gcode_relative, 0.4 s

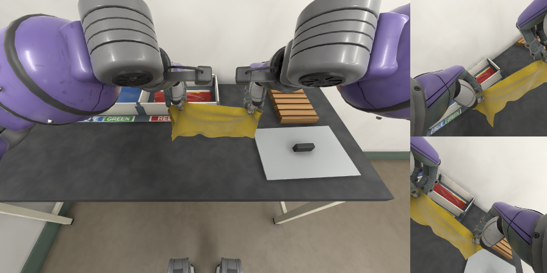R 455 -108 202, 5 0 -100, 100 4 5, 0, tips 15 33 124, 21 47 124, 4 48 126, -13 47 122. L 454 63 202, 5 0 -100, -100 4 -5, 0, tips 19 -45 122, 22 -58 124, 6 -50 125, -13 -51 122. Base. Head 0 54. Camera 169 0 470, 58 0 -81, 0 -100 0

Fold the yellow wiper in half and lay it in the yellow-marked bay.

T1 G91 G1 X16.5 Y9.8 Z6.5
T2 G91 G1 X16.5 Y9.4 Z6.5
